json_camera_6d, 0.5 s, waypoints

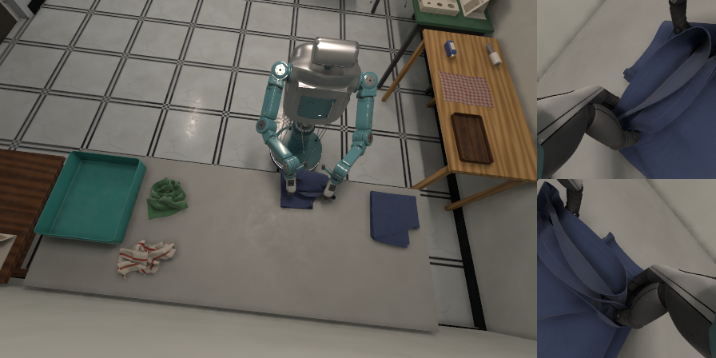R 125 44 1460, -3 8 100, 3 100 -8, 25, tips 15 27 124, 21 67 126, 4 67 125. L 328 68 1468, -2 8 100, 24 -97 8, 26, tips 15 -27 124, 21 -67 125, 4 -67 125. Base. Camera 2195, 6 -38 -92
{"right": {"position": [0.125, 0.044, 1.460], "rotation": [0.999, -0.026, 0.035, 0.028, 0.996, -0.084], "gripper": 0.025, "thumb": [0.015, 0.027, 0.124], "index": [0.021, 0.067, 0.126], "middle": [0.004, 0.067, 0.125]}, "left": {"position": [0.328, 0.068, 1.468], "rotation": [-0.969, -0.245, 0.003, 0.245, -0.966, 0.084], "gripper": 0.026, "thumb": [0.015, -0.027, 0.124], "index": [0.021, -0.067, 0.125], "middle": [0.004, -0.067, 0.125]}, "base": [0.000, 0.000, 0.000]}

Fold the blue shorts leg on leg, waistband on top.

{"right": {"position": [0.108, 0.088, 1.433], "rotation": [0.995, -0.063, 0.080, 0.083, 0.958, -0.273], "gripper": 0.030, "thumb": [0.015, 0.024, 0.124], "index": [0.021, 0.069, 0.125], "middle": [0.004, 0.069, 0.125]}, "left": {"position": [0.350, 0.118, 1.446], "rotation": [-0.958, -0.284, 0.046, 0.285, -0.915, 0.285], "gripper": 0.030, "thumb": [0.015, -0.024, 0.124], "index": [0.021, -0.069, 0.125], "middle": [0.004, -0.069, 0.125]}, "base": [0.000, 0.000, 0.000]}
